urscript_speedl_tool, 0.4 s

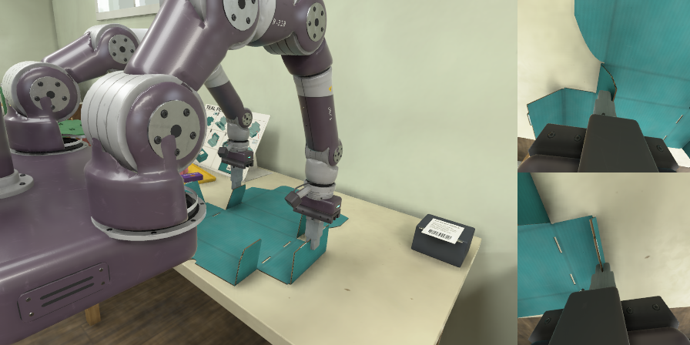R 148 383 650, 0 100 0, 80 0 -60, 2. L -53 369 959, -1 100 0, 80 1 -60, 0. Base. Camera 451, 2 32 95, 100 -5 0

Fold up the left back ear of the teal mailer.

speedl(in_tool([0.000, 0.000, 0.000, 0.00, 0.00, 0.00]), a=5) # right
rq_move(254) # right
speedl(in_tool([0.001, 0.087, 0.102, 0.00, 0.00, 0.00]), a=5) # left
rq_move(254) # left
set_base([0.000, 0.000, 0.000])
